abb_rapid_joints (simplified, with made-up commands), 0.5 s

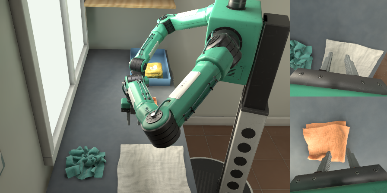R joints 67 21 -102 97 67 -75 -43, 483 -32 842, -3 -2 -100, 82 58 -3, 42. L joints 46 65 -72 128 62 -83 -10, 403 294 929, 0 0 -100, -95 -32 0, 34. Torso joints 756. Base. Camera 74 1309 1782, 22 -80 -55, -96 -29 3
T_ROB_R: MoveAbsJ [67.3,21.1,-102.5,97.2,66.5,-74.6,-43.4], v10, fine, tool0;
T_ROB_R: g_MoveTo 42.3;
T_ROB_L: MoveAbsJ [46.4,65.2,-72.2,127.7,62.3,-83.3,-9.8], v10, fine, tool0;
T_ROB_L: g_MoveTo 34.5;
Set_torso [756.4];
Set_base [0.0,0.0,0.0];

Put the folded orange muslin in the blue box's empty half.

T_ROB_R: MoveAbsJ [64.9,20.0,-101.0,93.0,65.5,-74.5,-29.9], v50, fine, tool0;
T_ROB_L: MoveAbsJ [46.3,65.2,-72.2,127.6,62.3,-83.3,-9.8], v10, fine, tool0;
Set_base [0.0,-0.1,0.0];
